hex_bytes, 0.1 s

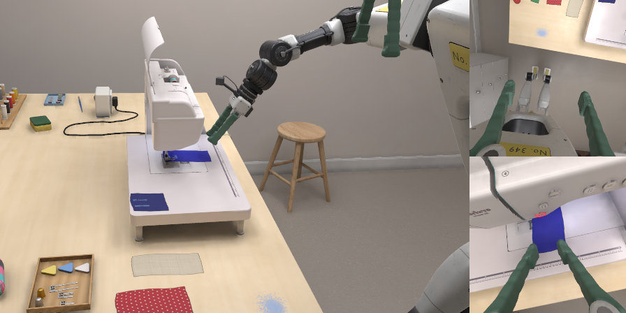R -36 607 1553, -57 82 -8, -13 0 99, 38. L 290 189 1034, 0 100 0, -20 0 98, 124. Camera 1517, 2 40 92, 100 -6 0

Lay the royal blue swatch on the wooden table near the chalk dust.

809800823800800800B22800800800800800800000
